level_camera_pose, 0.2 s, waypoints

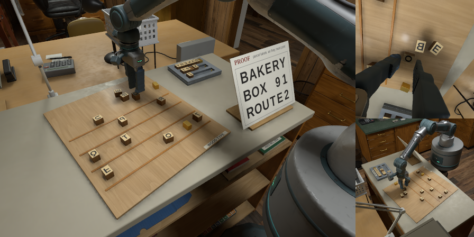R -156 456 712, -1 100 0, -65 0 76, 33. Base. Camera 514, 2 66 75, 100 -3 0
R461614428499600500435500576033 B500500500

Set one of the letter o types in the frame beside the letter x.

R461616428499600500435500576034
